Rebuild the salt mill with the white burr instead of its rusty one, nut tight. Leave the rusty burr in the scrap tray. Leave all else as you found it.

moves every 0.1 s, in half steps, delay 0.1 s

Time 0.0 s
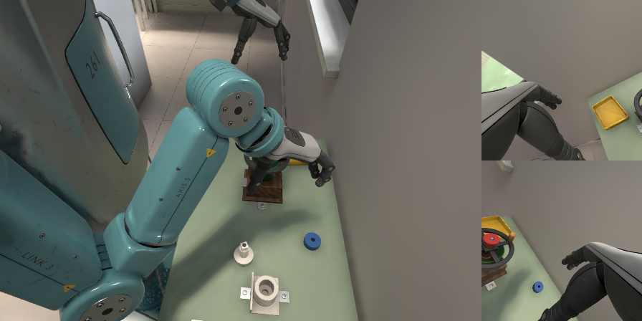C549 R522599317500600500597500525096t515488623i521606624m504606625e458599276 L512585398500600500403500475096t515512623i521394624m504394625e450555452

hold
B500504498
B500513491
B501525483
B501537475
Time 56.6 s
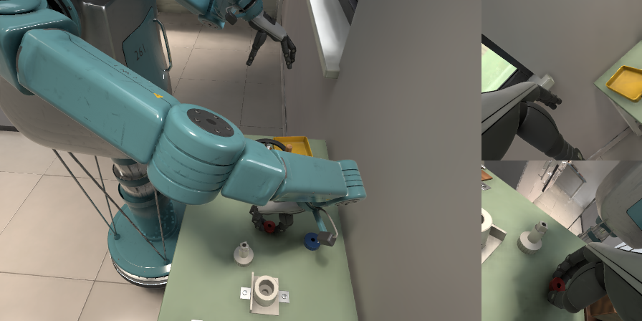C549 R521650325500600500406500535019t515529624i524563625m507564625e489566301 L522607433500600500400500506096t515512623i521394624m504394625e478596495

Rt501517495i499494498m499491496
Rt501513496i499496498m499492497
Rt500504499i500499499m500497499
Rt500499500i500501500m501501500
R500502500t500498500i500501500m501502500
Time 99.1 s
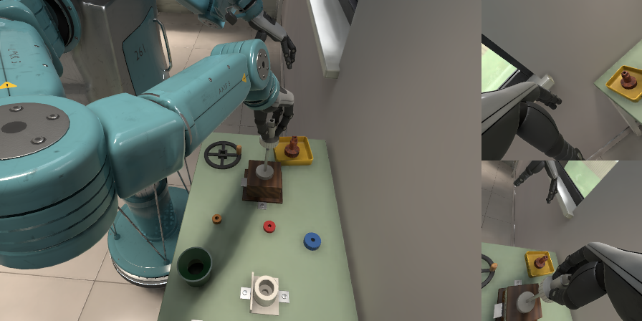C549 R518605355500600501573499569012t514534624i524561625m506561625e467545274 L522607433500600500400500506096t515512623i521394624m504394625e478595495

hold
R500504500
R500508500
R500510500
R500510500502500499500
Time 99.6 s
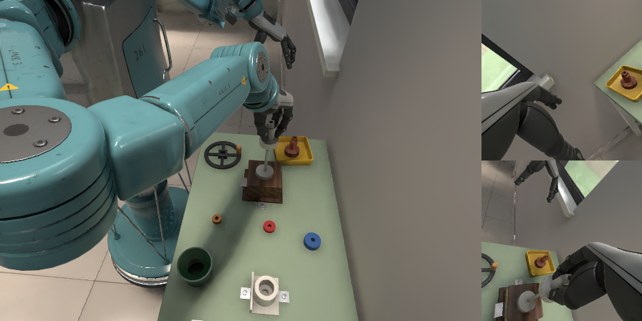C549 R518606355500600501573499569012t514534624i524561625m506561625e467546274 L522607433500600500400500506096t515512623i521394624m504394625e478595495

R500510500
R499510498
hold
hold
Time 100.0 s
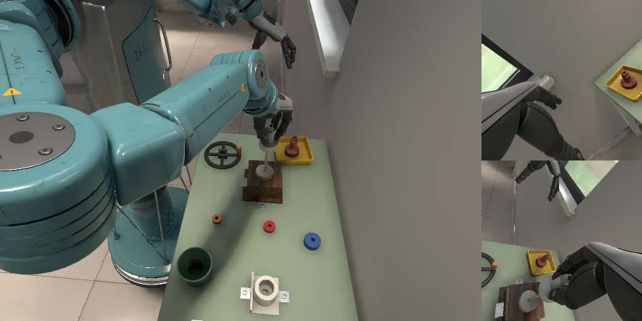C549 R518608355500600502573499569012t514534624i524561625m506561625e467547274 L522607433500600500400500506096t515512623i521394624m504394625e478595495

hold
hold
R500510500
R500524500
R501540502
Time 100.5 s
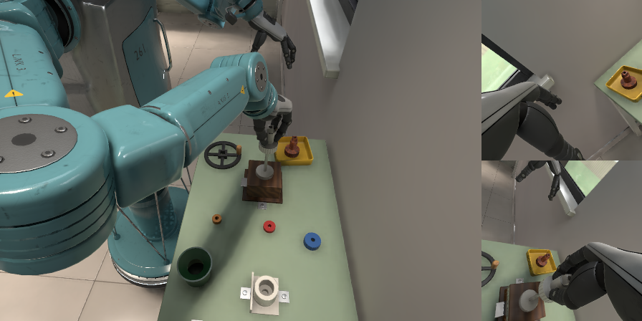C549 R518610355500600502573499569012t514534624i524561625m506561625e467548274 L522607433500600500400500506096t515512623i521394624m504394625e478595495

R501550502
R500554500
R500554500
R500550500e507520508
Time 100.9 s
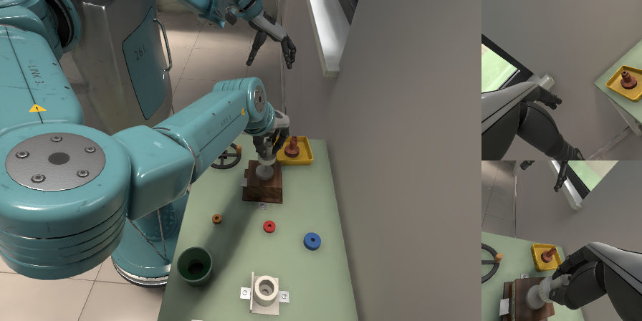C549 R518622355500600502573499569012t514534624i524561625m506561625e468554275 L522607433500600500400500506096t515512623i521394624m504394625e478595495

R500544500e506516506
R500532500
R500520500
R500508500
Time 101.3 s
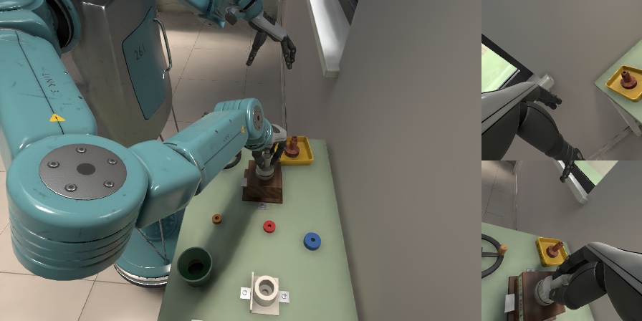C549 R518629355500600502573499569012t514534624i524561625m506561625e469557276 L522607433500600500400500506096t515512623i521394624m504394625e478595495

R500502500
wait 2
Rt500506498i500496499m500498499
Rt500499500i500499500m500499500
Ri500501500m500501500
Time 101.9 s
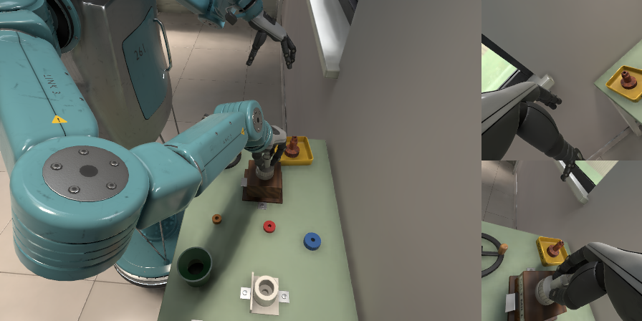C549 R518629355500600502573499569013t514533624i524561625m506561625e469557276 L522607433500600500400500506096t515512623i521394624m504394625e478595495

Rt500499500i499502500m500502500
Rt500498500i500503500m500503500
Rt500497500i500503500m500503500
Rt501495500i500504500m500505500
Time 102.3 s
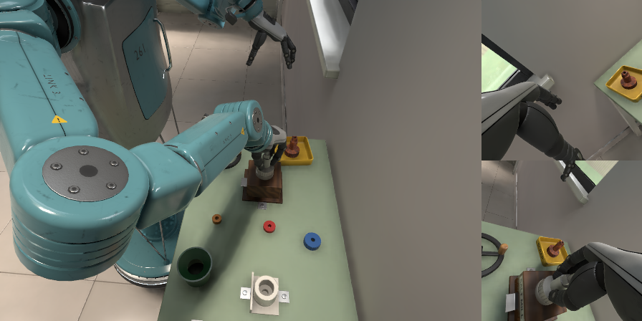C549 R518629355500600502573499569017t514531624i524564626m506563625e469557276 L522607433500600500400500506096t515512623i521394624m504394625e478595495

Rm500503500
hold
Rm501501500
R500494500t500496500i500503500m501504500
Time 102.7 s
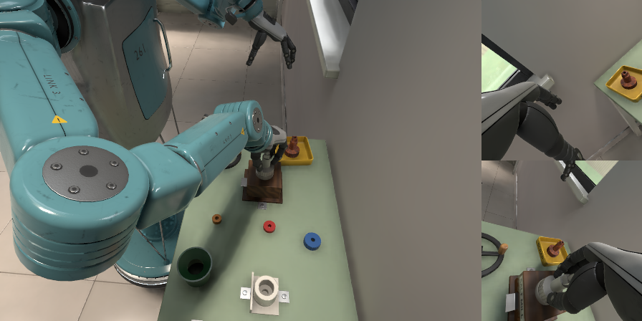C549 R518629355500600502573499569025t515527624i524567626m506567625e469557276 L522607433500600500400500506096t515512623i521394624m504394625e478595495

R500482500
R500460500
R500436500
R500420500t501500500
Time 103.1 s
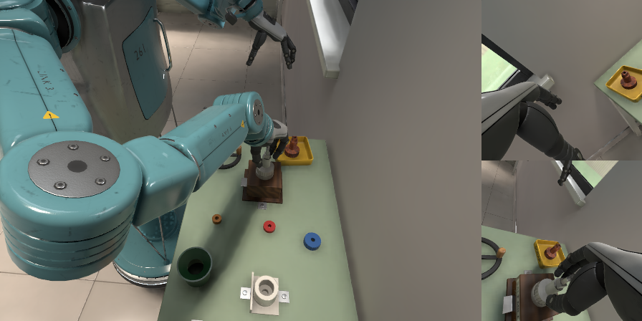C549 R518621355501600502573498569032t514523624i524570626m507570625e468553275 L522607433500600500400500506096t515512623i521394624m504394625e478595495

R500414500
R493422488501498502500
R478440464499492503500
R461462439498484501500t500495500i500505500m500505500
